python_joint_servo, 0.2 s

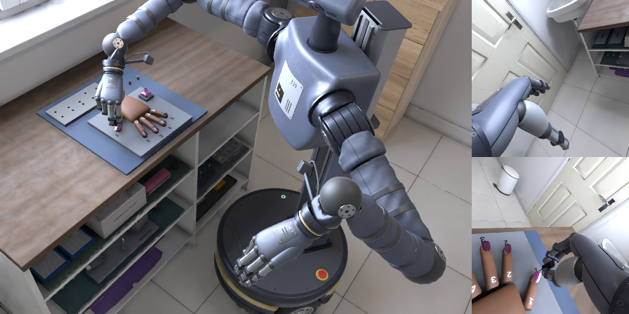R joints 97 54 -113 89 139 -41 -68, 570 -200 77, 10 17 -98, 27 94 20, 6, tips 15 36 125, 23 57 125, 6 57 126, -10 43 56, -22 42 51. L joints -27 67 68 127 83 -97 16, 351 458 232, 0 0 -100, -100 0 0, 96, tips 15 12 123, 21 -106 124, 4 -106 125, -13 -107 122, -28 -104 102. Torso joints 579. Base. Camera 622 866 1032, -27 -63 -73, -95 31 8
right.servo_j([1.693, 0.950, -1.968, 1.554, 2.429, -0.709, -1.188])
right.gripper.move(0.006)
right.move_thumb(0.015, 0.036, 0.125)
right.move_index(0.023, 0.057, 0.125)
right.move_middle(0.006, 0.057, 0.126)
right.move_ring(-0.010, 0.043, 0.056)
right.move_little(-0.022, 0.042, 0.051)
left.servo_j([-0.475, 1.172, 1.179, 2.213, 1.451, -1.693, 0.271])
left.gripper.move(0.096)
left.move_thumb(0.015, 0.012, 0.123)
left.move_index(0.021, -0.106, 0.124)
left.move_middle(0.004, -0.106, 0.125)
left.move_ring(-0.013, -0.107, 0.122)
left.move_little(-0.028, -0.104, 0.102)
torso.move(0.579)
base.move(0.000, 0.000, 0.000)

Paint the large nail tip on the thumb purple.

right.servo_j([1.728, 0.976, -1.990, 1.554, 2.455, -0.737, -1.212])
right.gripper.move(0.000)
right.move_thumb(0.016, 0.045, 0.121)
right.move_index(0.022, 0.051, 0.123)
right.move_middle(0.006, 0.053, 0.125)
right.move_ring(-0.010, 0.044, 0.056)
right.move_little(-0.021, 0.041, 0.051)
